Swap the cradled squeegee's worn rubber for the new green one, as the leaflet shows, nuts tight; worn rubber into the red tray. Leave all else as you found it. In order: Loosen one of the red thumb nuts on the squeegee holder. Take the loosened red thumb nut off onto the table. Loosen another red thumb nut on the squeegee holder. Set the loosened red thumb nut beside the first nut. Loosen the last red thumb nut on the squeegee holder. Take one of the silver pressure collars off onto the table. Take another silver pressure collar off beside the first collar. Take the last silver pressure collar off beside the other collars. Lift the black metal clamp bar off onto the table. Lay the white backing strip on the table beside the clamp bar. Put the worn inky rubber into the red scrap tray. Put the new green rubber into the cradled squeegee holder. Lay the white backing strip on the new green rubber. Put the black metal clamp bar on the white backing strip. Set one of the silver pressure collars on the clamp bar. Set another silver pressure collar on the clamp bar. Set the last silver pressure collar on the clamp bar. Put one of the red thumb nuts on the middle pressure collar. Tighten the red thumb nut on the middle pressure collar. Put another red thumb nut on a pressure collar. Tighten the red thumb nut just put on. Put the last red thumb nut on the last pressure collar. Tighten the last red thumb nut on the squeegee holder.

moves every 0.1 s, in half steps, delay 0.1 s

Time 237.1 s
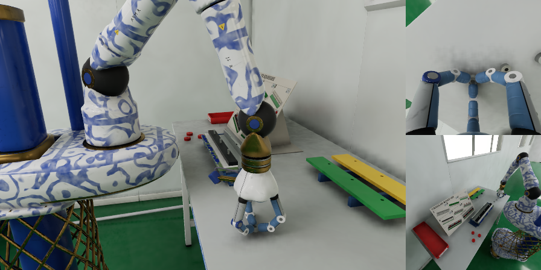C518 R523601387500600500576500565012t500486632i512506632m487507632e491465398

hold
hold
R501502502
R501506502
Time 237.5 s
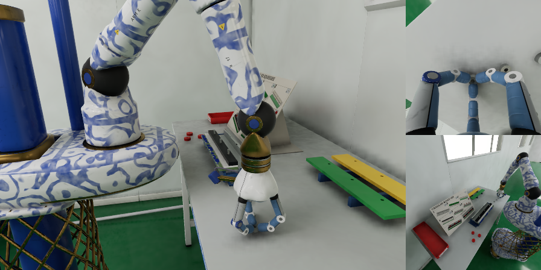C518 R523601387500600500576500565012t500486632i512507633m487507632e491465398

R500508500
R500510500
R500510500
R500500500
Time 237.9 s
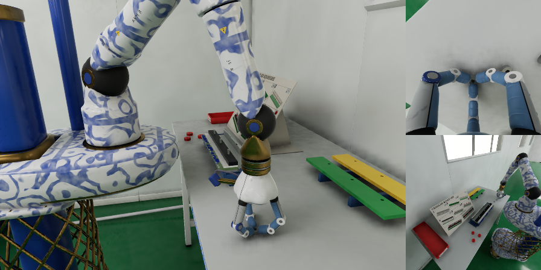C518 R524602387500600500576500565012t500486631i512507633m488507632e492466398

Ri493496495m507496495
hold
hold
hold
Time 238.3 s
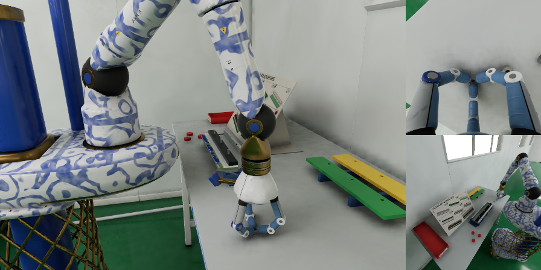C518 R524602387500600500576500565012t500485631i512507632m488507632e492466398

hold
R500500500500502500500i494497496m506497496
R500500500500504500500t500501499i497499498m503499498
R500500500500506500500t500499500i501500500m499500500
R500500500500506500500i501501500
R500498500500506500500t500498500i501501500m498501500
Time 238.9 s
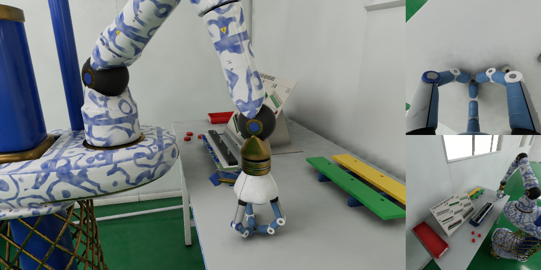C518 R524602387500600500578500563014t500485631i513507633m487507632e492466398

R500496500500506500500t500497500i502501500m498502500
R500486500t500496500i505503500m496502500
R500472500t500494501i507504500m494503501
R500448500500502500500t500495501
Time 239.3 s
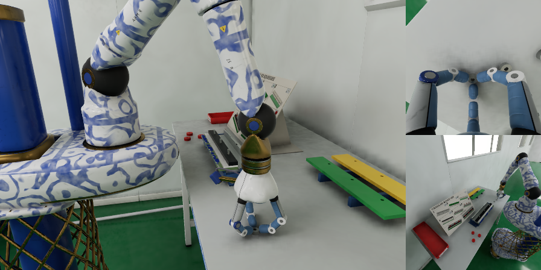C518 R524600388500600500580500560021t500481632i516509633m484509632e490463399

R499424504500506500500t500498501i502501500m498501501
R497410520500508500500t500495500i505503500m495503500
R495410540501508502500t500490501i509505501m491506501
R492430568501510502500
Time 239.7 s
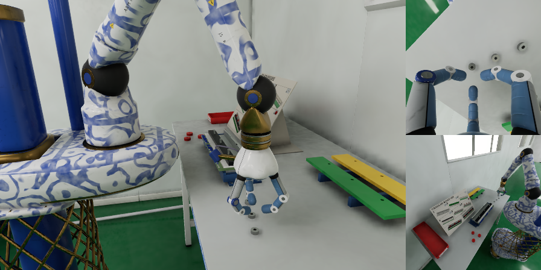C518 R523584390501600500582500557033t500475632i522512633m479512633e480452407

R489456591501512502500t500494501
R488480604500512500500
R487494608500512500500
R487498608503512501500
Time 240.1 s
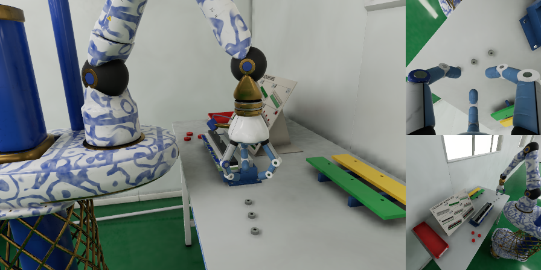C518 R521576409501600499587500549049t500467634i528516634m472516634e476446420

R487498608503514501500
R487500608503514501500
R486500611500514500500
R485500609500514500500
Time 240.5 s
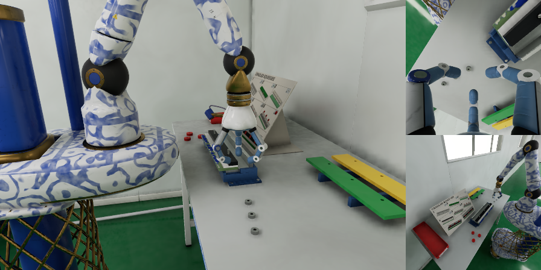C518 R518576432500600500592500540049t500467634i528516634m472517634e475444431

R485500609502514499500
R487500608503514501500
R487500608503512501500
R487500608502512499500
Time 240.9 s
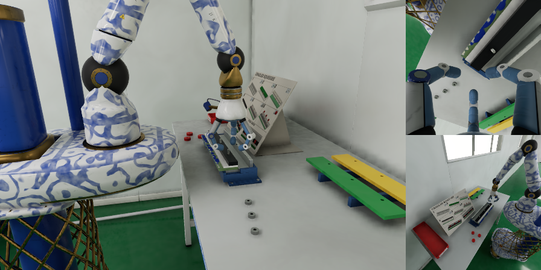C518 R515576456500600499595501530049t500467634i528516634m472517634e474445443

R486500606502512499500
R486500606502510499500
R488504606502510499500
R488516593502508499500
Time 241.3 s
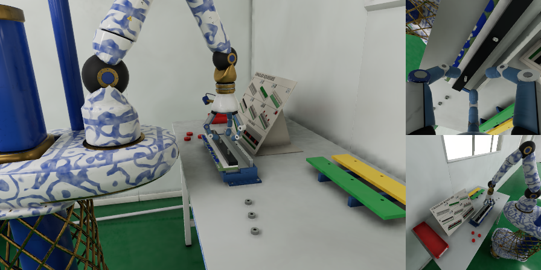C518 R512576479500600499597500523049t500467634i528516634m472517634e474447454

R490530574501506502500
R494534542
R497530516502502499500
R500516500
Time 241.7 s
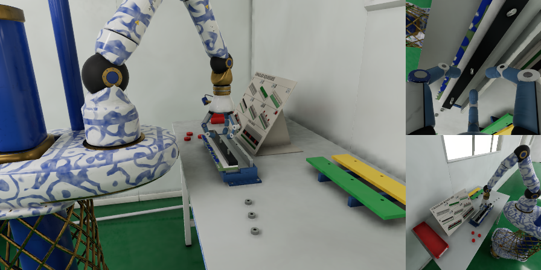C518 R510582492499600499598501519049t500467634i528516634m472517634e477452463

hold
R500500500
hold
hold
R500502500
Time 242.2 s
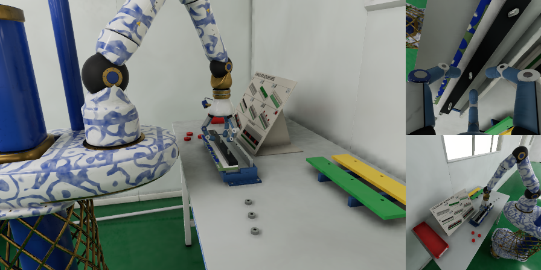C518 R510583492500600500598500518049t500467634i528516634m472517634e478452463

R500504500
R500506500
R500508500
R500510500
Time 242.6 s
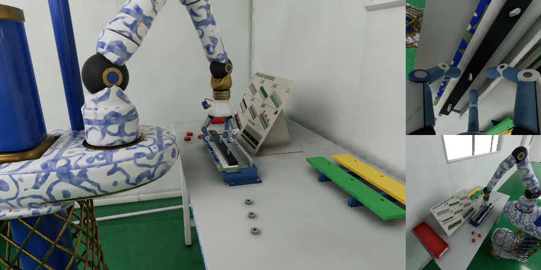C518 R510585492500600500598500518049t500467634i528516634m472517634e478453463

R500510500
R500510500
R500510500
R500510500
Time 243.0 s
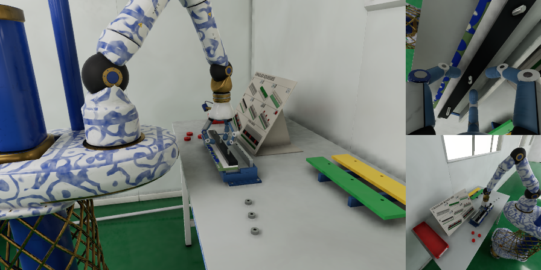C518 R510587492500600500598500518049t500467634i528516634m472517634e480454464

R500510500
R500510500
R500510500
R500510500
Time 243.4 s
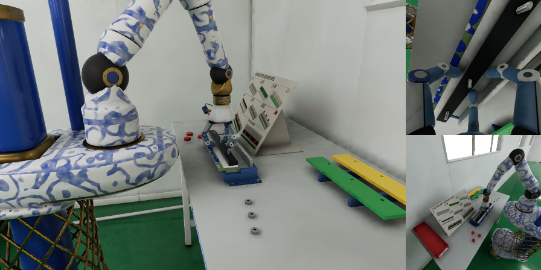C518 R510589492500600500598500518049t500467634i528516634m472517634e481456466

R498510501
R500508500
R500498500
Rt500499502i500501500
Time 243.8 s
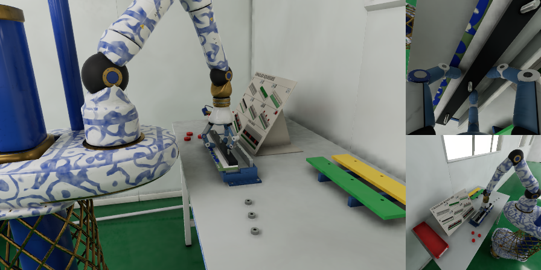C518 R510590492500600500598500518049t500467633i528516634m472517634e481456466

hold
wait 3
Rt500505499i496497499m504497499
Rt500510499i491494499m509495499
Rt500511499i490494499m509494499
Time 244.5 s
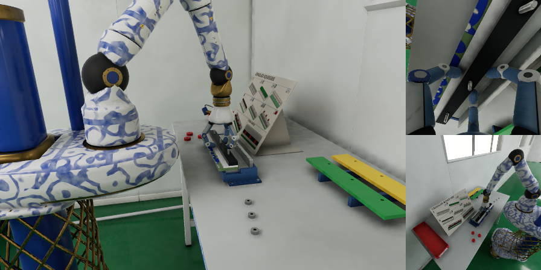C518 R510590492500600500598500518045t500470633i526516633m474515633e481456466

R500498500t500504499i500500499m499500499
Rt500505497i497497497m503497497
Rt500509495i493493494m508493494
Rt500512494i488490492m513490492
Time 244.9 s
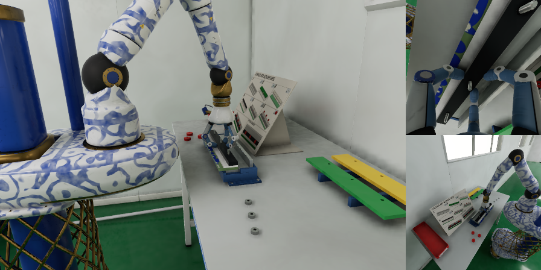C518 R510590492500600500598500518035t500474633i521514632m479514632e481456466

Rt500512494i490491493m511491493
Rt500513493i493491495m507491495
Rm504491496
R500500500i496490496m503490496
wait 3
Ri497489496m502489496
hold
hold
Rt500513492i498489497m501489497
hold
hold
R499492498i499489497m500489497
